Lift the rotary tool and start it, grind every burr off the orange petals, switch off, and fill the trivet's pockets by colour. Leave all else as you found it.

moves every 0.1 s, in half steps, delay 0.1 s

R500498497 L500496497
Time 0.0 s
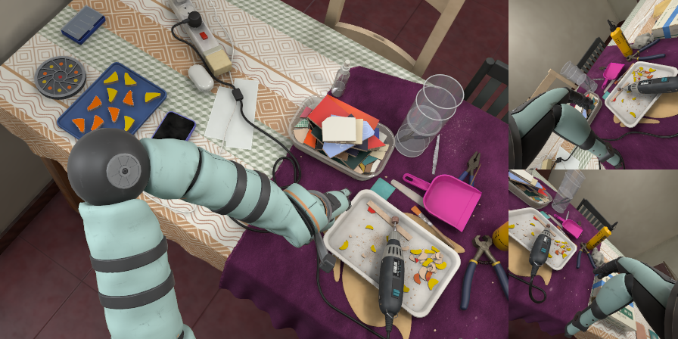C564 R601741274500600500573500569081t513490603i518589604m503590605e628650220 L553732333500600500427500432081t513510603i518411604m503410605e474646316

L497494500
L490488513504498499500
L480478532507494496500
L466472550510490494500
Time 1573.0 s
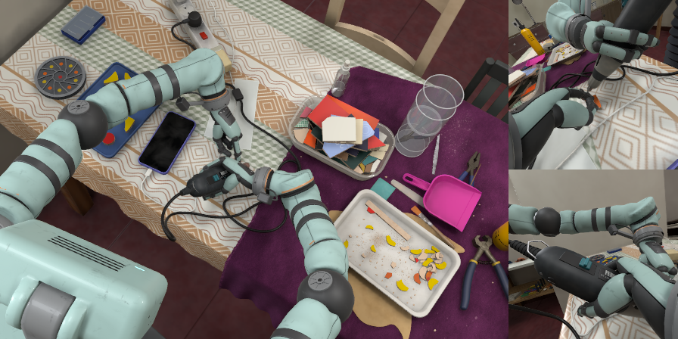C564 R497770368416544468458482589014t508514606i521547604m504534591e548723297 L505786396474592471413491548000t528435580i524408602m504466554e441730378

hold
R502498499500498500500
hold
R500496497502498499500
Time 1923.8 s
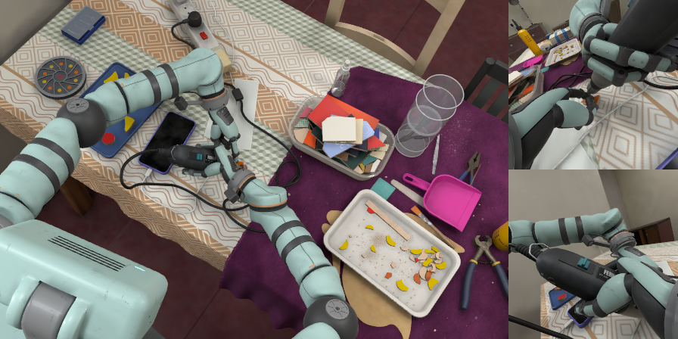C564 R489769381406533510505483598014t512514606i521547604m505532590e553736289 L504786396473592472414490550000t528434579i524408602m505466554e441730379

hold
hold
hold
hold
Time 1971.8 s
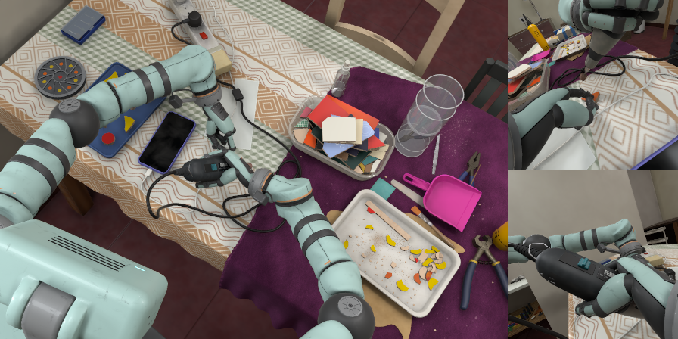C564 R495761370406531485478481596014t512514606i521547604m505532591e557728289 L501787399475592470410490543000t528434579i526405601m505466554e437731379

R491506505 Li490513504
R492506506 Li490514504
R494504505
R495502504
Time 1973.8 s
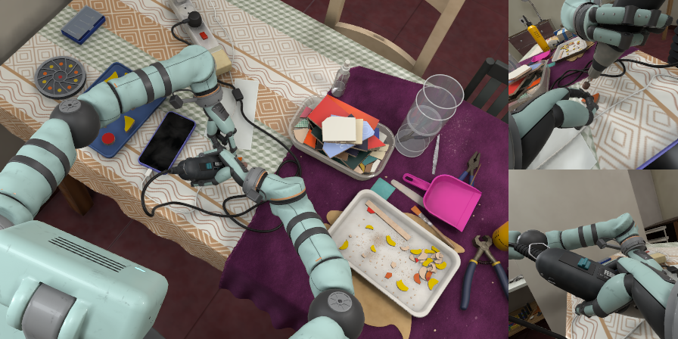C564 R492764372406531485478481596014t512514606i521547604m505532591e554730291 L502786398476592470410491543000t528434579i524408602m505466554e437731379

R498506510499504498500
R496510517499506498500
R496512520499508498500
R496510517
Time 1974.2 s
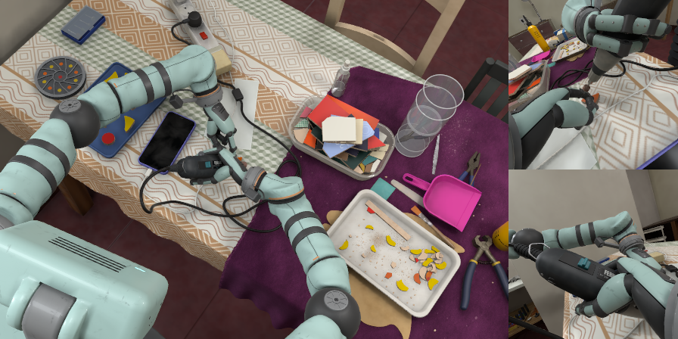C564 R492766375406531487481482596014t512514606i521547604m505533591e551732293 L502786399476592470410491543000t528434579i524408602m505466554e437731379

R495506510
R494502505 Li492517504
hold
R498496501502502499500
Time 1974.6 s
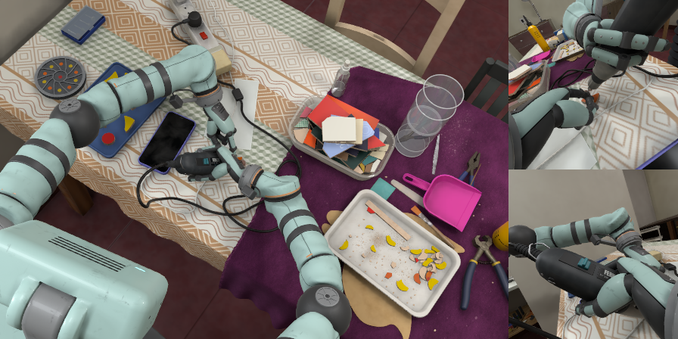C564 R491768377406531489483482597014t512514606i521547604m505532591e549733294 L502786399476592470410491543000t528434579i524408602m505466554e437731379

hold
Li492517504
hold
hold
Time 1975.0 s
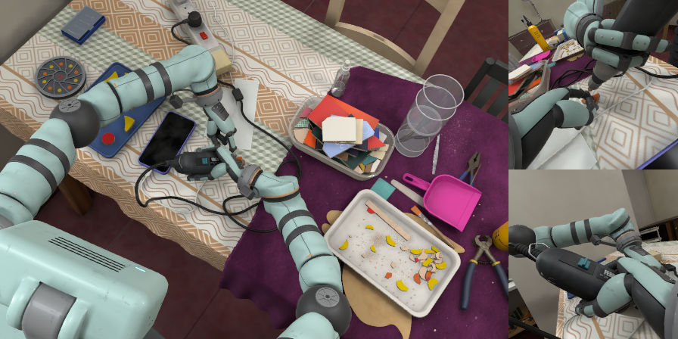C564 R491768377406532490483481597014t512514606i521547604m505532591e549733294 L502786399476592470410491543000t528434579i524408602m505466554e437731379

R502496499499498498500
hold
R502496499500498500500
hold
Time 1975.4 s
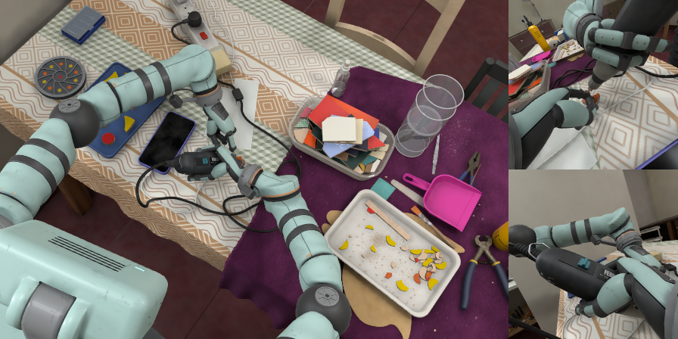C564 R491767377406532489482482597014t512514606i521547604m505532591e549733294 L502786399476592470410491543000t528434579i524409602m505466554e437731379

Li493515504
hold
hold
hold
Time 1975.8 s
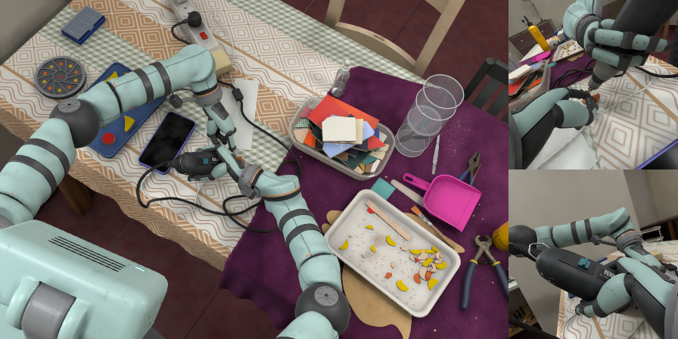C564 R491767377406531489482482597014t512514606i521547604m505532591e549733294 L502786399476592470410491543000t528434579i524409603m505466554e437731379

hold
hold
Li493515503
R501498502
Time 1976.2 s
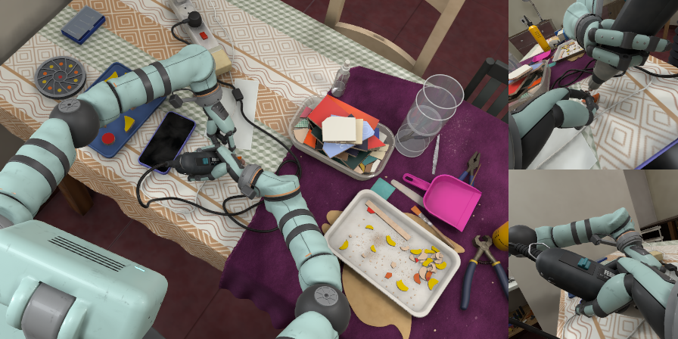C564 R491767377406531489482482597014t512514606i521547604m505532591e549733294 L502786399476592470410491543000t528434579i524409603m505466554e437731379

hold
Li493514503
Li493513503
hold
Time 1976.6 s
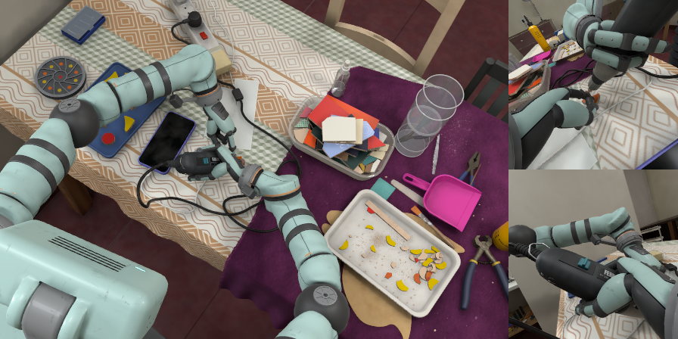C564 R491768377406531489482482597014t512514606i521547604m505532591e548733294 L502786399476592470410491543000t528434579i523409603m505466554e437731379

Li494513502
Li494512502
hold
Li494513503
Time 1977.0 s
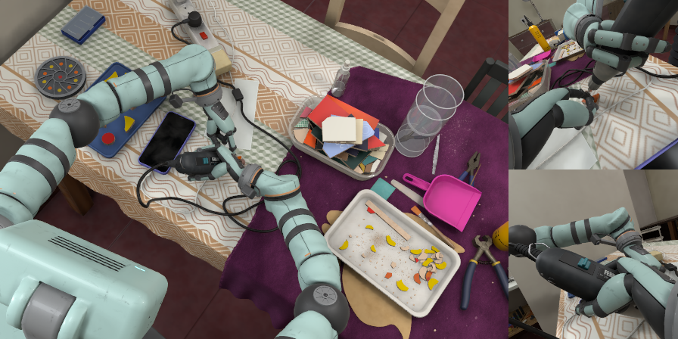C564 R491768377406531489482482597014t512514606i521547604m505532591e548733294 L502786399476592470410491543000t528434579i524409602m505466554e437731379

hold
hold
hold
hold
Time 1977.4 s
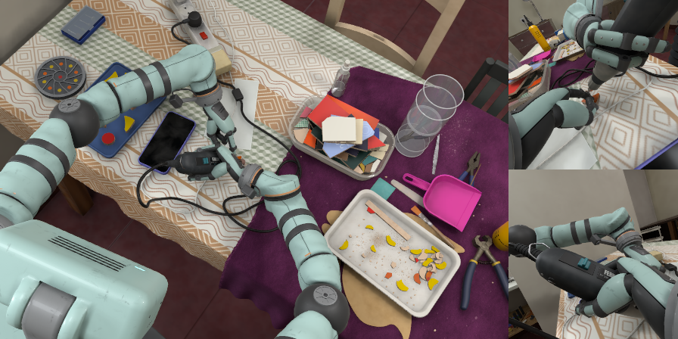C564 R491768377406531489482482597014t512514606i521547604m505532591e549733294 L502786399476592470410491543000t528434579i524409602m505466554e437731379

hold
hold
hold
hold
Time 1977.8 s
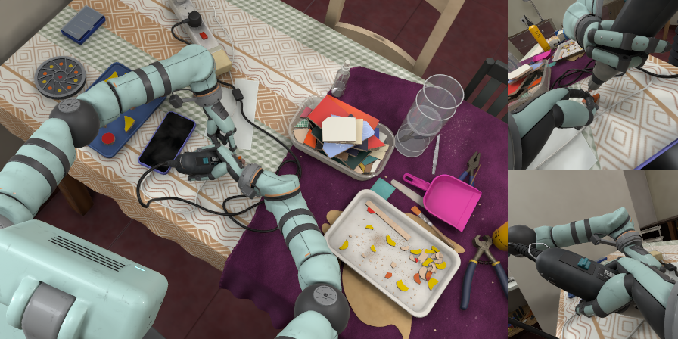C564 R491768377406531489482482597014t512514606i521547604m505532591e549733294 L502786399476592470410491543000t528434579i524409602m505466554e437731379

hold
Li494512504
hold
Li494511504
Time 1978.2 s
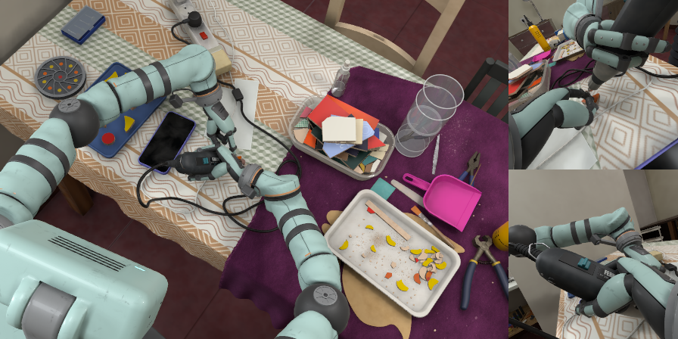C564 R491768377406531489482482597014t512514606i521547604m505532591e549733294 L502786399476592470410491543000t528434579i524409602m505466554e437731379

Li494511503
Li494510503
R502498499
hold
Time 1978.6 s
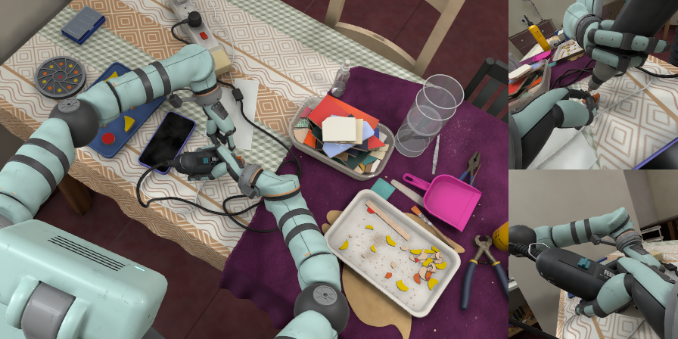C564 R491768377406531489482482597014t512514606i521547604m505532591e548733294 L501786399476592470410491543000t528434579i524408603m505466554e437731379

hold
hold
hold
hold
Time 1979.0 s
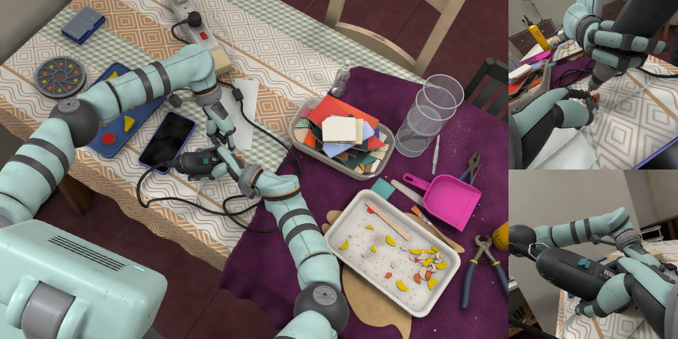C564 R491768377406531489482482597014t512514606i521547604m505532591e548733294 L501786399476592470410491543000t528434579i524408603m505466554e437731379

Li494510502
hold
hold
hold
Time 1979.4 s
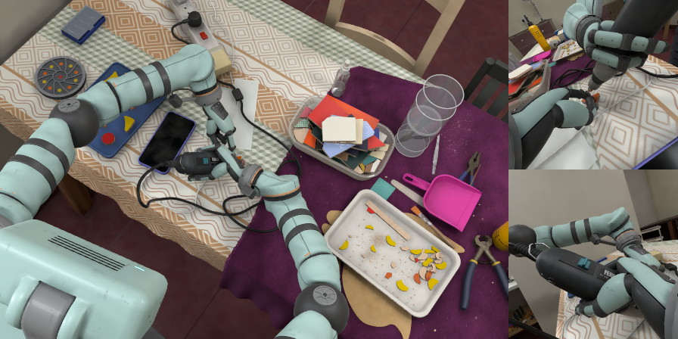C564 R491768377406531489482482597014t512514606i521547604m505532591e548733294 L501786399476592470410491543000t528434579i524408602m505466554e437731379

R503496500
hold
Li495510503
hold
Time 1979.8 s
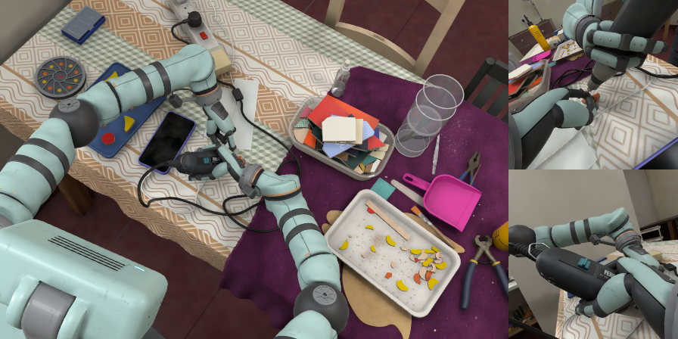C564 R491768378406531489482482597014t512514606i521547604m505532591e548733294 L501786399476592470410491543000t528434579i524408602m505466554e437731379

hold
hold
hold
Li494510503
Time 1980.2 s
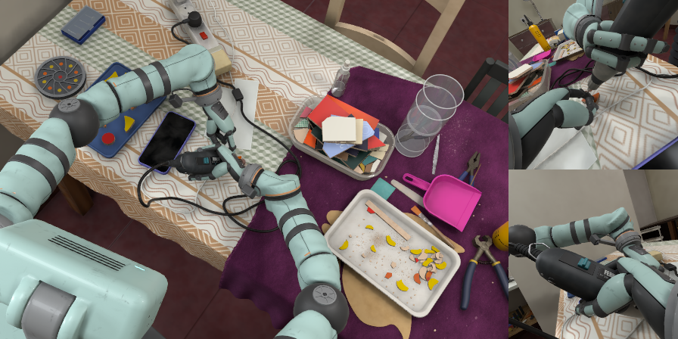C564 R491768378406531489482482597014t512514606i521547604m505532591e548733294 L501786399476592470410490543000t528434579i524408602m505466554e437731379

hold
hold
R502496499499498498500
hold
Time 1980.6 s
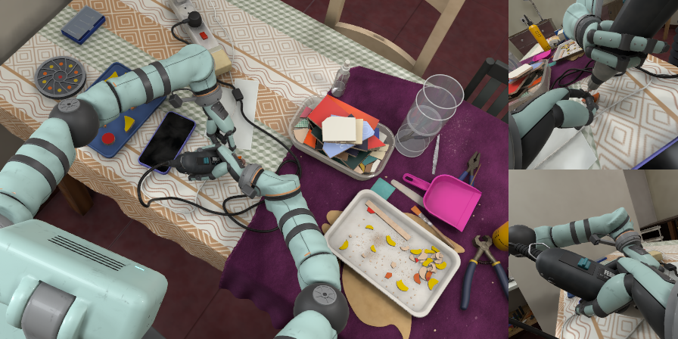C564 R491768378406532488482482597014t512514606i521547604m505532591e548733294 L501786399476592470410490543000t528434579i524408602m505466554e437731379

R503494497500498500500
R503494497500496500500
hold
hold
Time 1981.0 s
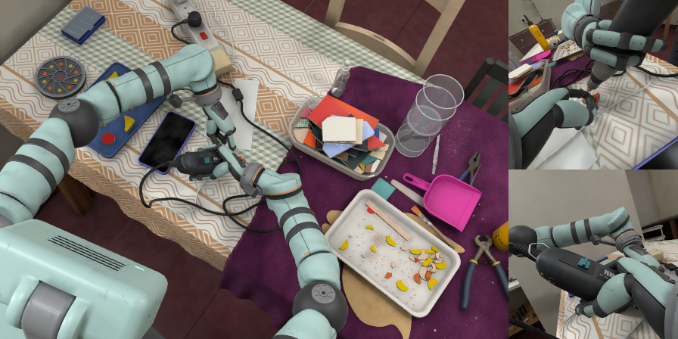C564 R491768377406531486480482596014t512514606i521547604m505532591e547733295 L501786399476592470410490543000t528434579i524408602m505466554e437731379

hold
hold
hold
hold
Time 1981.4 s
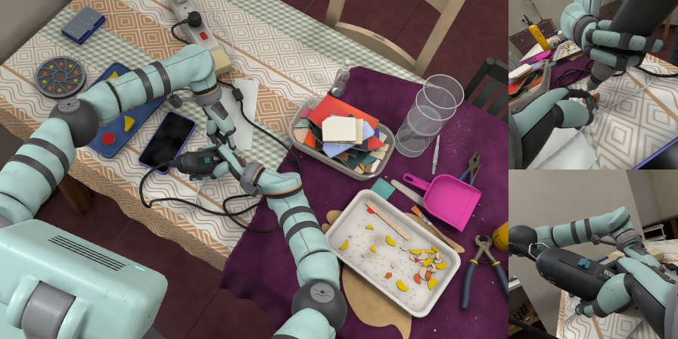C564 R491768377406531486480482596014t512514606i521547604m505532591e547733295 L501786399476592470410490543000t528434579i524408602m505466554e437731379

hold
Li493510503
hold
hold
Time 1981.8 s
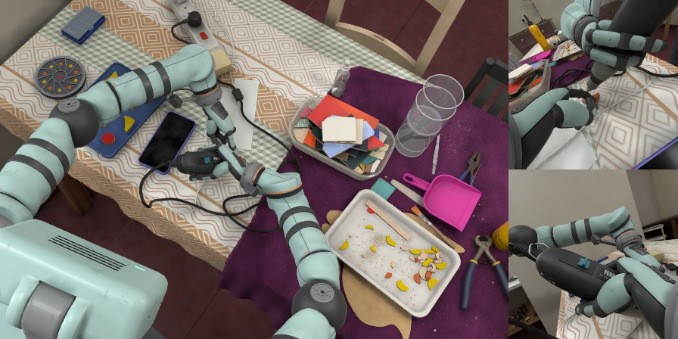C564 R491768377406532486480482596014t512514606i521547604m505532591e547733295 L501786399476592470410490543000t528434579i524408602m505466554e437731379

hold
hold
hold
hold
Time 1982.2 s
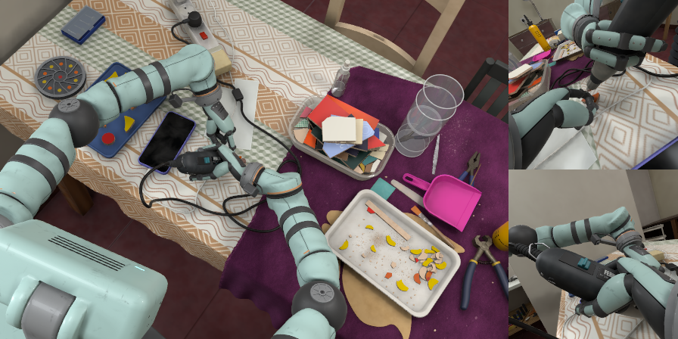C564 R491768377406532486480482596014t512514606i521547604m505532591e547733295 L501786399476592470410490543000t528434579i524408602m505466554e437731379

hold
hold
hold
hold
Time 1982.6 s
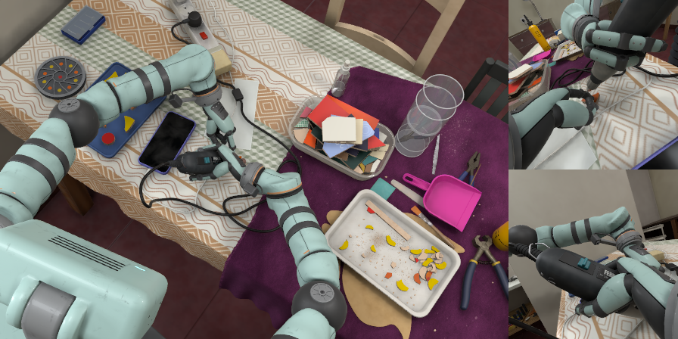C564 R491768377406532486480482596014t512514606i521547604m505532591e547733295 L501786399476592470410490543000t528434579i524408602m505466554e437731379

R501496502
hold
hold
hold
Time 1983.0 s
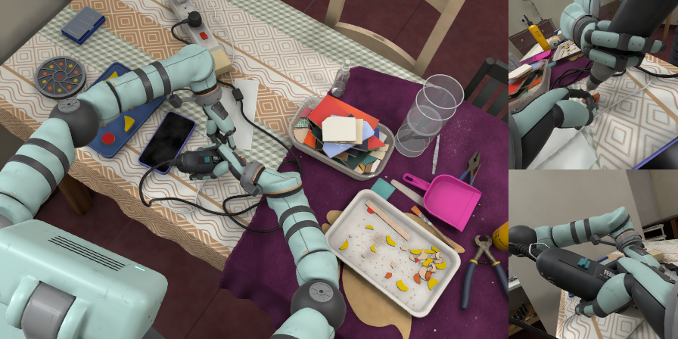C564 R491768378406531486480482596014t512514606i521547604m505532591e547733295 L501786399476592470410490543000t528434579i524408602m505466554e437731379

hold
hold
hold
hold
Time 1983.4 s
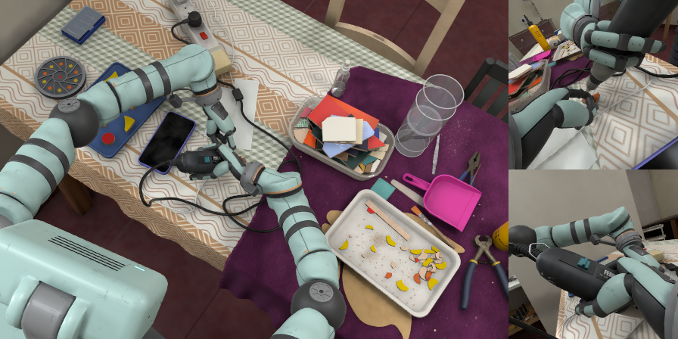C564 R491768378406532486480482596014t512514606i521547604m505532591e547733295 L501786399476592470410490543000t528434579i524408602m505466554e437731379

hold
hold
hold
R502498499
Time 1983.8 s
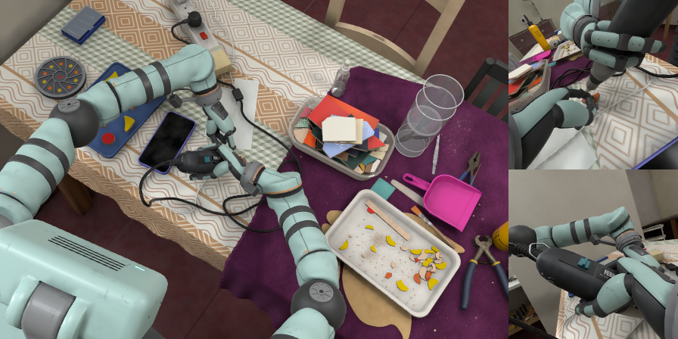C564 R491768378406532486480482596014t512514606i521547604m505532591e547733295 L501786399476592470410490543000t528434579i524408602m505466554e437731379

hold
hold
hold
hold
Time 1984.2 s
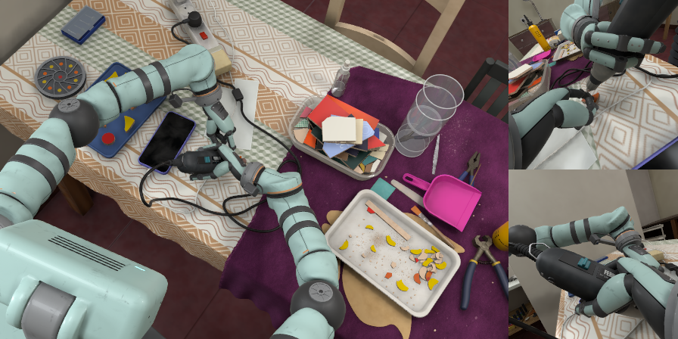C564 R492768378406532486480482596014t512514606i521547604m505532591e547733295 L501786399476592470410490543000t528434579i524408602m505466554e437731379

hold
hold
hold
hold
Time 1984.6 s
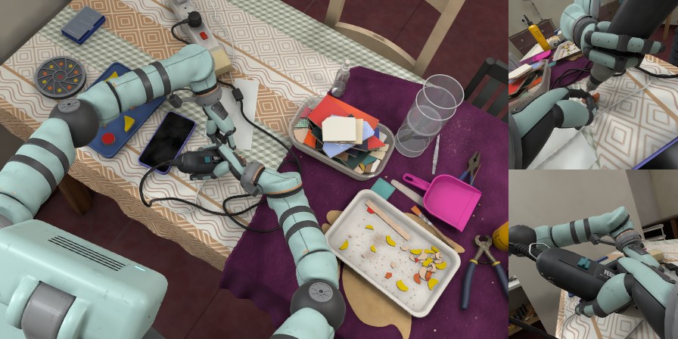C564 R492768378406532486480482596014t512514606i521547604m505532591e547733295 L501786399476592470410490543000t528434579i524408602m505466554e437731379

R500496500
hold
hold
hold
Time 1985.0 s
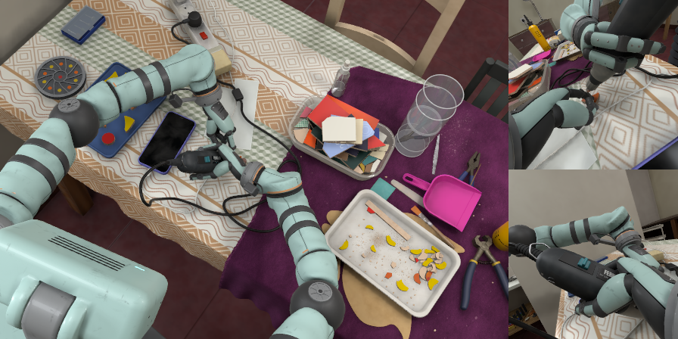C564 R492768378406532486480482596014t512514606i521547604m505532591e547733296 L501786399476592470410490543000t528434579i524408602m505466554e437731379

hold
hold
hold
R502496499
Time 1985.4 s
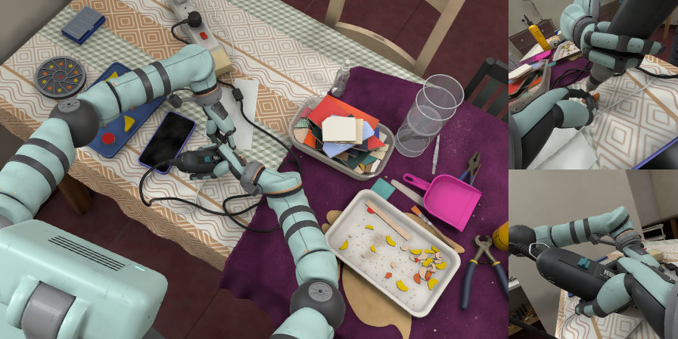C564 R492768378406532486480482596014t512514606i521547604m505532591e547733295 L501786399476592470410490543000t528434579i524408602m505466554e437731379

hold
hold
hold
hold
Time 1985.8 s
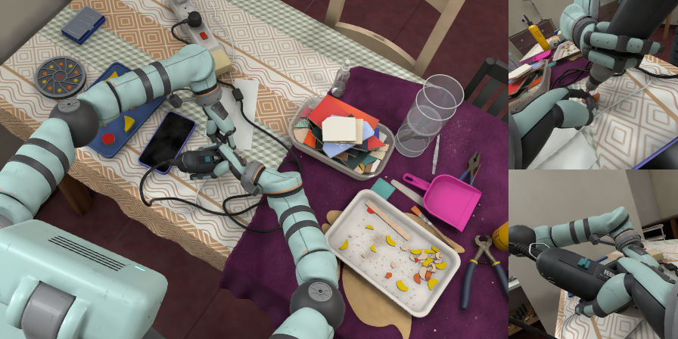C564 R492768378406532486480482596014t512514606i521547604m505532591e547733296 L501786399476592470410490543000t528434579i524408602m505466554e437731379

hold
hold
hold
hold
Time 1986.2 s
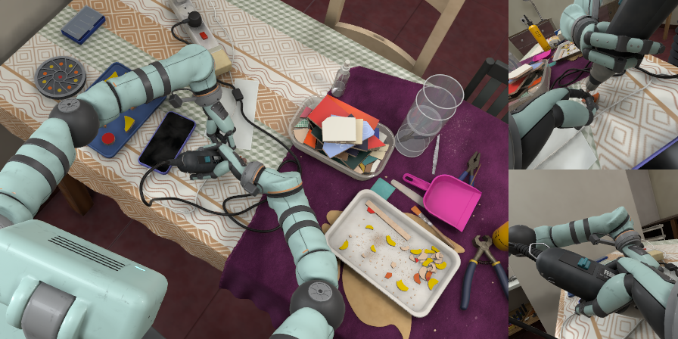C564 R492768378406532486480482596014t512514606i521547604m505532591e547733296 L501786399476592470410490543000t528434579i524408602m505466554e437731379

R502496499
hold
hold
hold
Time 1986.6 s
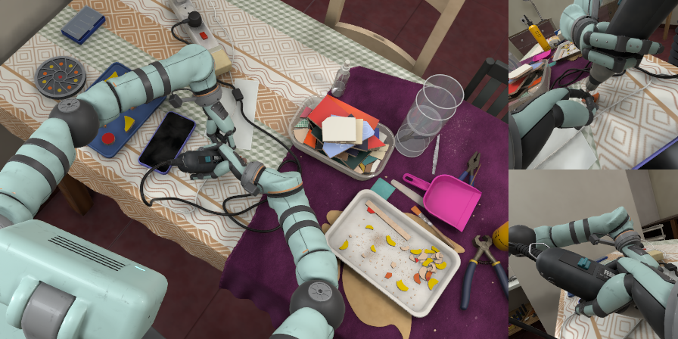C564 R492768378406532486480482596014t512514606i521547604m505532591e547733296 L501786399476592470410490543000t528434579i524408602m505466554e437731379

R500496500
hold
hold
hold
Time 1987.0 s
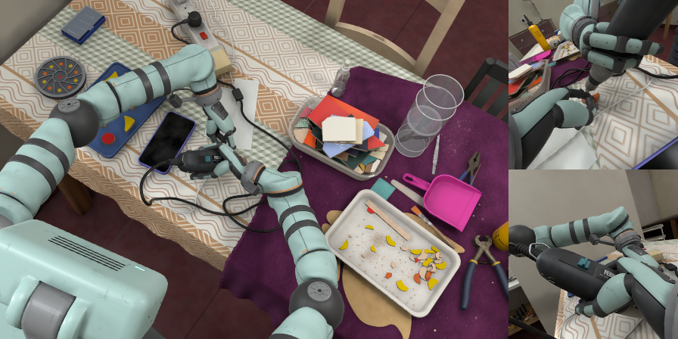C564 R492768378406532486480482596014t512514606i521547604m505532591e546733296 L501786399476592470410490543000t528434579i524408602m505466554e437731379

R502496499
hold
hold
hold
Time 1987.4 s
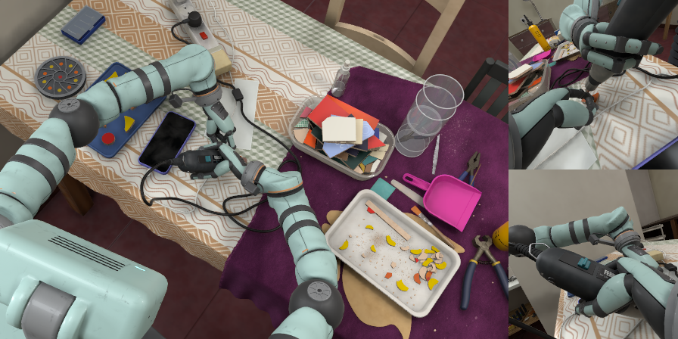C564 R492768378406532486480482596014t512514606i521547604m505532591e546733296 L501786399476592470410490543000t528434579i524408602m505466554e437731379

hold
hold
hold
hold
